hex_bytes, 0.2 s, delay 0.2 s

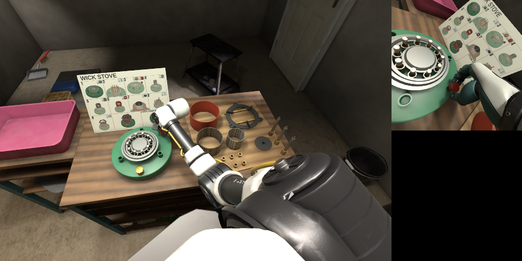R -158 675 531, -1 100 -2, -76 1 65, 21, tips 15 28 124, 24 64 125, 6 65 125, -10 42 56, -22 41 51. Base. Head -39 52. Camera 775, 0 79 62, 100 0 0

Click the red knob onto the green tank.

7FF7FA83B800800800EEB800800800800800800800800800800800800800800800800800800800800
